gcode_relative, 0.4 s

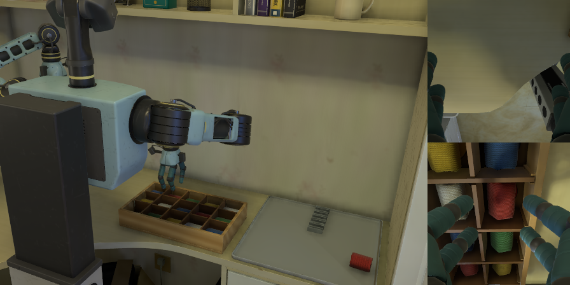R 436 -40 106, 1 -3 -100, 100 0 1, 46, tips 19 -31 131, 19 31 131, -19 31 131, -19 -30 131. L 311 342 394, 0 0 -100, 0 -100 0, 112, tips 19 66 131, 19 -66 131, -19 -66 131, -19 66 131. Base. Camera -772 -703 808, 86 36 -37, 40 -92 3

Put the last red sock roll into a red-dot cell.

T1 G91 G1 X-10.0 Y-93.0 Z-2.3 A-3.4 B0.2 C-0.6 S46.6
